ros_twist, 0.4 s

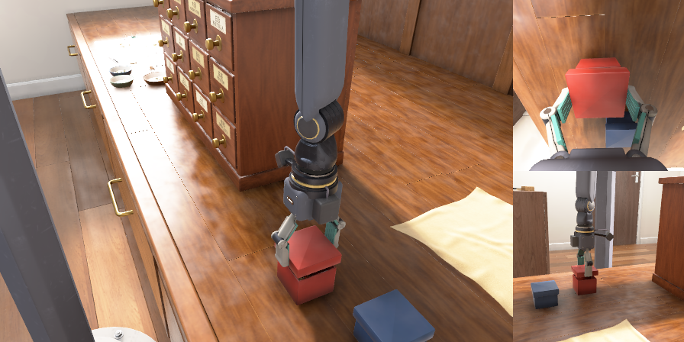R 448 117 79, 0 0 -100, 71 71 0, 77. Camera 539 -368 544, -29 79 -54, 94 34 0

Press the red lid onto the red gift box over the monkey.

twist: {linear: {x: 0.001, y: 0.001, z: -0.023}, angular: {x: 0.00, y: 0.00, z: 0.00}}
gripper: {position: 0.069}
